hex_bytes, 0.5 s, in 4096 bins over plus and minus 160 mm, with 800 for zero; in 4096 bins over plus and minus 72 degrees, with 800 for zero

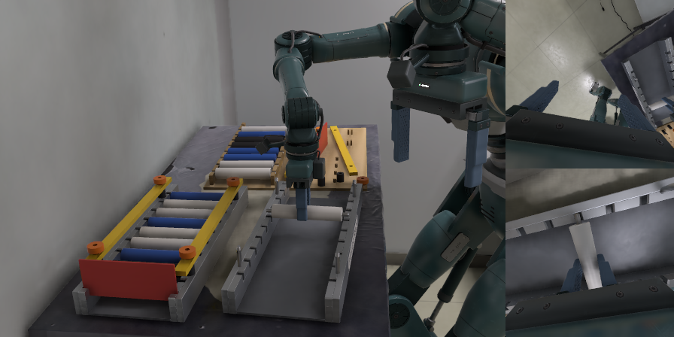R 73 525 1154, 0 100 0, 24 0 97, 28. L 218 281 741, 1 100 0, -52 0 85, 110. Base. Camera 590, -2 35 94, 100 6 0

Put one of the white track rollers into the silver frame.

804804892800800800CBD800800800800800800000800800800
